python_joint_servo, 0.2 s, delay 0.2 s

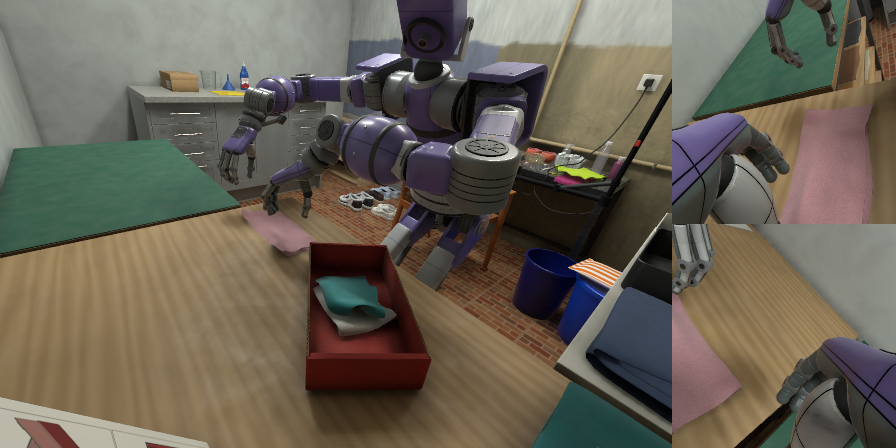R joints 100 77 -78 116 74 -50 15, 495 -271 91, -1 0 -100, 89 46 0, 47, tips 15 16 124, 21 77 126, 4 78 125, -13 78 122. L joints 106 33 -87 116 55 -61 40, 466 -37 79, 0 0 -100, -65 76 -1, 60, tips 15 -9 125, 21 -84 125, 4 -84 125, -13 -85 122. Torso joints 377. Base. Camera 792 568 406, -55 -70 -46, -81 58 8
right.servo_j([1.752, 1.347, -1.355, 2.030, 1.296, -0.869, 0.258])
right.gripper.move(0.047)
right.move_thumb(0.015, 0.016, 0.124)
right.move_index(0.021, 0.077, 0.126)
right.move_middle(0.004, 0.078, 0.125)
right.move_ring(-0.013, 0.078, 0.122)
left.servo_j([1.853, 0.569, -1.511, 2.030, 0.955, -1.067, 0.692])
left.gripper.move(0.060)
left.move_thumb(0.015, -0.009, 0.125)
left.move_index(0.021, -0.084, 0.125)
left.move_middle(0.004, -0.084, 0.125)
left.move_ring(-0.013, -0.085, 0.122)
torso.move(0.377)
base.move(0.000, 0.000, 0.000)

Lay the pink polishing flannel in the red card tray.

right.servo_j([1.754, 1.347, -1.353, 2.031, 1.297, -0.871, 0.258])
right.gripper.move(0.046)
right.move_thumb(0.015, 0.015, 0.124)
right.move_index(0.021, 0.078, 0.126)
right.move_middle(0.003, 0.078, 0.125)
right.move_ring(-0.012, 0.079, 0.121)
left.servo_j([1.887, 0.521, -1.556, 1.913, 1.161, -0.923, 0.341])
